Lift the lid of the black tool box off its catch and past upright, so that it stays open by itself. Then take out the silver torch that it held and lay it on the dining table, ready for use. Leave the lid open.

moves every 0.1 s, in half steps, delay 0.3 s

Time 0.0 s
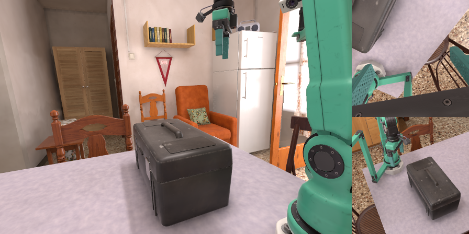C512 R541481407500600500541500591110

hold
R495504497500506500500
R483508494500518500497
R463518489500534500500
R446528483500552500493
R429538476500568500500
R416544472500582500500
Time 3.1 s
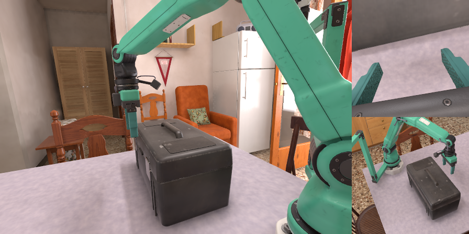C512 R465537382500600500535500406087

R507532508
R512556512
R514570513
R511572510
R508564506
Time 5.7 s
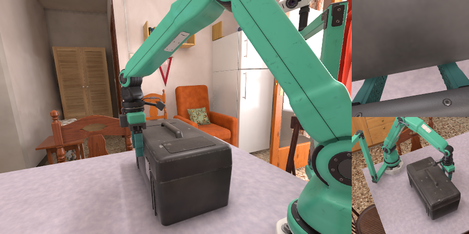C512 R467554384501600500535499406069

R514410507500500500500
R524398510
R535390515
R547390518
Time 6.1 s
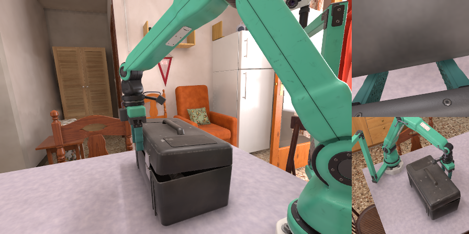C512 R468547384500600500535500406070

R556392523
R565398525
R574406530
R583414532
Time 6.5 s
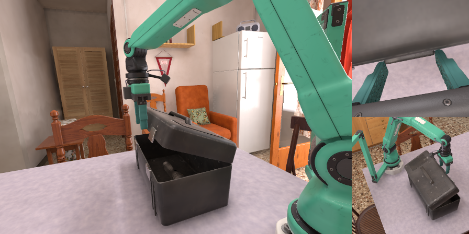C512 R473531386500600500535500406070

R590424535
R596432536
R601442539
R605452540
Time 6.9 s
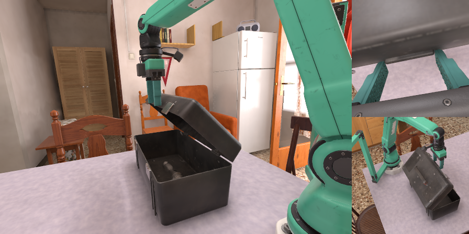C512 R484515390500600500535500406070

R607464541
R609474542
R609486542
R607496541
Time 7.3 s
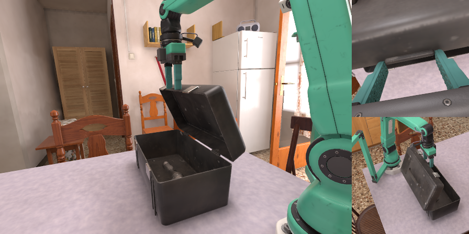C512 R500505397500600500535500406070

R594506535
R579510530
R558512522
R539510515500500500512
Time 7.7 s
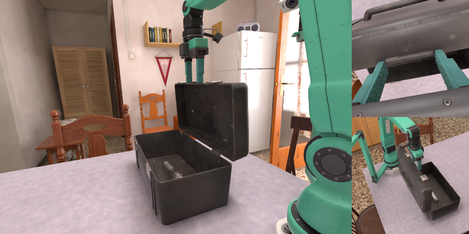C512 R518501403500600500535500406070

R522508509
hold
hold
hold
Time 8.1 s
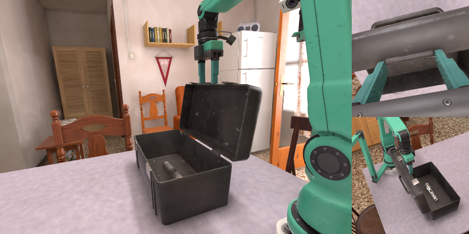C512 R529503408500600500535500406070

hold
R489488495500496500500
R474478489500490500496
R448472479500472500500
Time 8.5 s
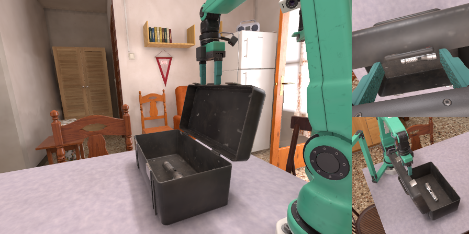C512 R531503408500600500535500406082

R423478467500452500488
R397494452500426500500
R380514441500408500495
R381546439500394500500
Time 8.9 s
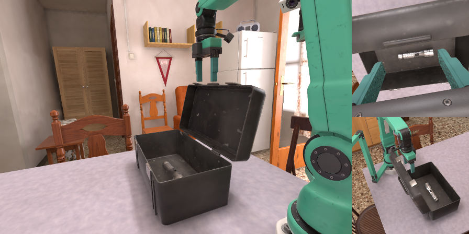C512 R525500406500600500544500410070

R393578441500390500500
R423612453500394500500
R448638466500404500500
R472654475500414500500
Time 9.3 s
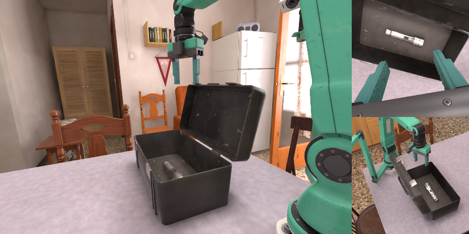C512 R507503397500600500583500444065

R485660481500422500500
R492650485500430500500
R495636488500438500500
R496608489500452500500
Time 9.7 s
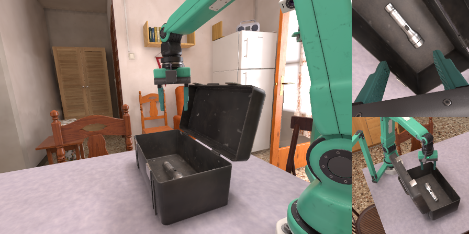C512 R498526391500600500600500495065

R497580492500464500500
R498546495
R499522497500490500500
hold
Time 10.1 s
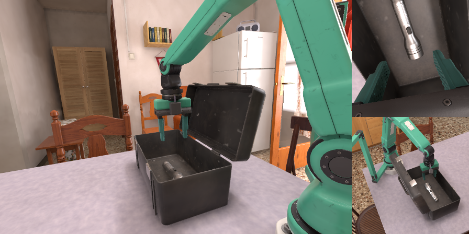C512 R497548389500600500596500529065

hold
hold
R496512509500500500497
R493524519500500500494
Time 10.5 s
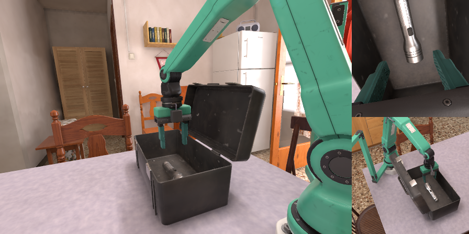C512 R497552388500600500594500535065

R488546534500498500500
R483564543500498500493
R482584547
R483596543502498501500
R487600531
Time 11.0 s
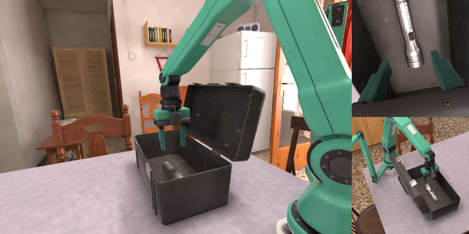C512 R496555391500600500593500536059

R493598519
R496582509
R499564502
R499540502
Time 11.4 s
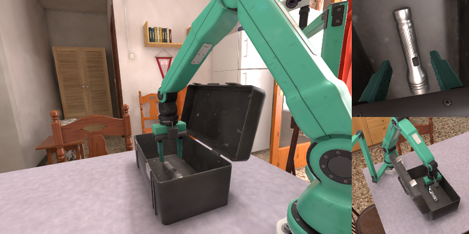C512 R493570398500600500593500537057

R500522500
R500510500
hold
hold
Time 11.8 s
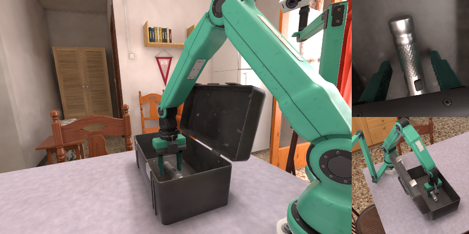C512 R492582399500600500593500537057

R500500500500500500460
R500500500500500500460
R500500500500500500460
R500500500500500500464
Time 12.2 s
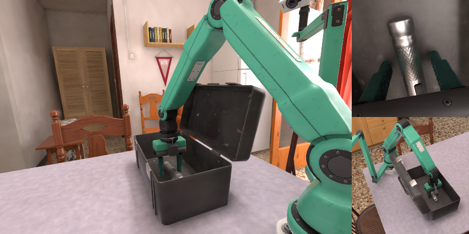C512 R492583399500600500593500537057

hold
hold
hold
hold
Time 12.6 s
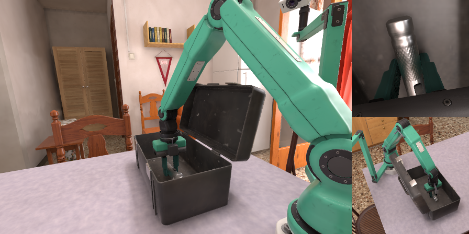C512 R492583399500600500593500537029

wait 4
R500482500
R500462500
R499430502
R497402501
R494374499
R484360492
R455362482
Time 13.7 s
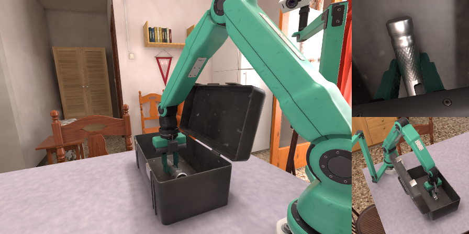C512 R492578399500600500593500537029

R424380469
R391416458
R369450449498502499500
R356480445
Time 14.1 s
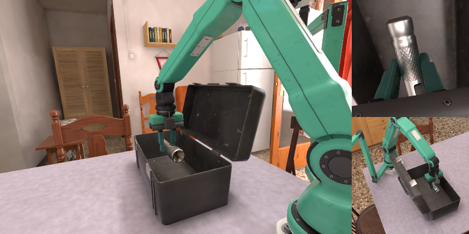C512 R490557398500600500593500537029

R352496443500502500500
R357522446
R369550449
R400588462
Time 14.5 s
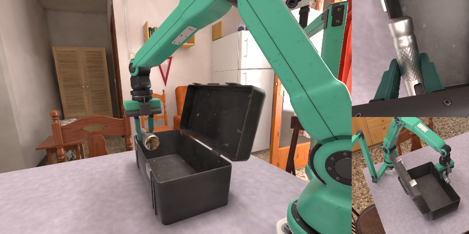C512 R470546391500600500593500536029

R433616474
R464634487
R485634495
R496620500
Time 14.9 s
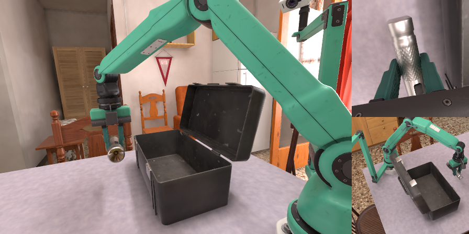C512 R448552382500600500593500536029

R502598501
R502570501
R502548501
R500528500
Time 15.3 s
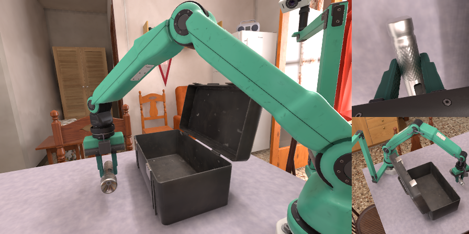C512 R443573380500600500593500536029

hold
R500504500
hold
hold
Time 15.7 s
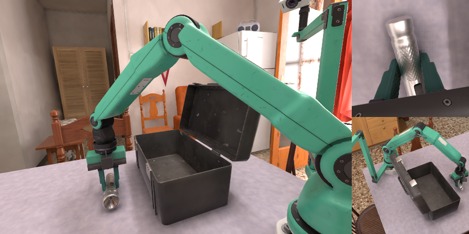C512 R444583380500600500593500536029

R500500500500500500527
hold
hold
hold
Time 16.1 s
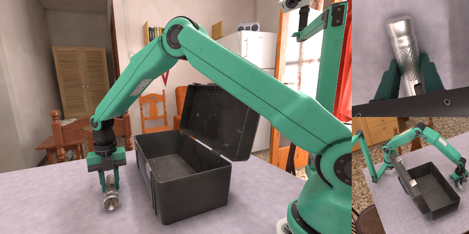C512 R443584380500600500593500536029

R500492500500500500505
R500478500
R500452500500500500511
R501426498
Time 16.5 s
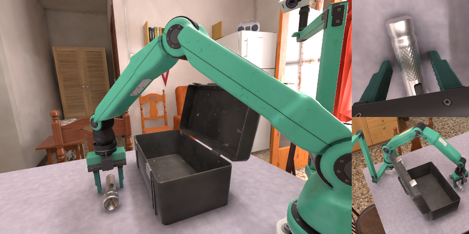C512 R443584380500600500593500536061

R504398493500500500517
R507378481
R510370470500500500514
R516378459
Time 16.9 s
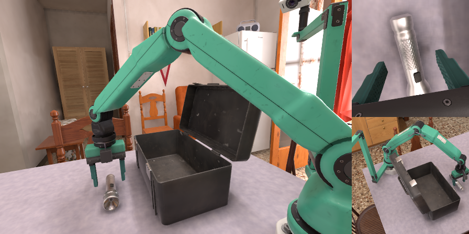C512 R444576380500600500593500536082

R517398457498500499507
R516424463
R511450474
hold
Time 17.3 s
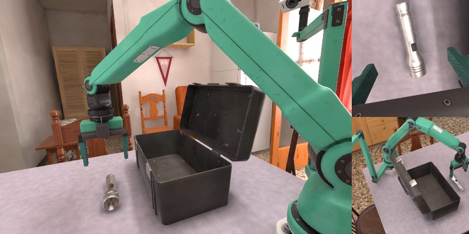C512 R445555375499600500593501536110

hold
R501498498
R500498500500500500500
hold
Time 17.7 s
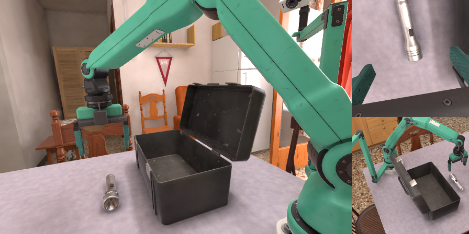C512 R447547371500600500593500536110

hold
R500500500
hold
hold
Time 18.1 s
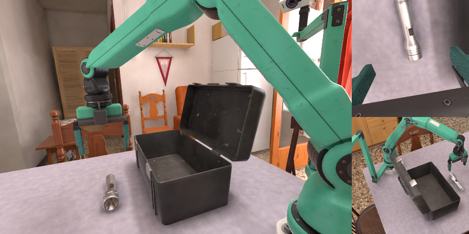C512 R447547371500600500593500536110

hold
hold
hold
hold
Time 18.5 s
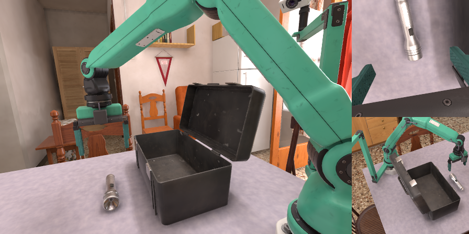C512 R447547371500600500593500536110

done
